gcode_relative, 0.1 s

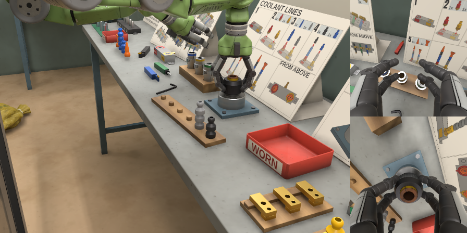R 566 3 73, 0 0 -100, 93 -37 0, 39, tips 20 -27 145, 18 28 146, -18 28 146, -18 -27 145. L 562 218 159, 79 23 -57, 29 -96 0, 42, tips 18 29 146, 18 -29 147, -18 -29 147, -18 29 147. Base. Camera 63 -880 456, 31 84 -43, 94 -35 0

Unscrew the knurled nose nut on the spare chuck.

T1 G91 G1 X0.0 Y0.0 Z0.0 A0.0 B0.0 C-0.5 S24.4
T1 M100 (thumb) 0.5 -14.8 6.9
T1 M100 (index) 0.0 21.7 11.5
T1 M100 (middle) 0.0 21.9 11.5
T1 M100 (ring) 0.0 -21.3 11.5
T2 G91 G1 X0.0 Y0.0 Z0.0 A0.0 B0.0 C0.0 S42.2
